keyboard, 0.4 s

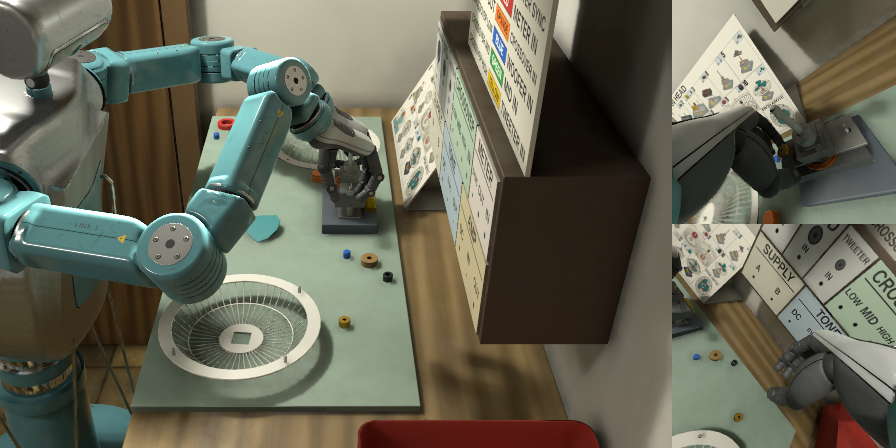R 24 624 1052, 0 100 0, 97 0 23, 24, tips 15 28 124, 24 66 125, 6 66 126. L 33 773 1400, 0 100 -1, -94 0 -33, 5, tips 19 -33 106, 18 -61 108, 7 -43 71. Base. Camera 1671, 0 54 84, 100 -1 0

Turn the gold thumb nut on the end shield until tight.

L> d1 s1 e25 l1 x5 thumb 0 -2 -1 index 1 2 -1 middle 0 0 -4
